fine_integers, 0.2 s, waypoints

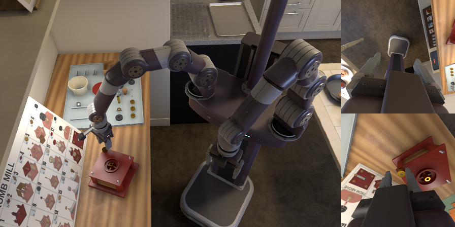R 409 -475 134, 1 0 -100, 14 99 0, 40. L 346 56 336, 0 0 -100, 0 -100 0, 94. Base. Camera 883 174 1292, -53 -33 -78, -53 85 0
40853,-47474,13408,2161,31190,-31,4006,34646,5625,33597,31416,-5,-30,9400,0,0,0

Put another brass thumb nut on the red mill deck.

36512,-49614,13591,-157,31275,-136,4006,34593,5600,33617,31411,-6,-26,9400,14,12,-1
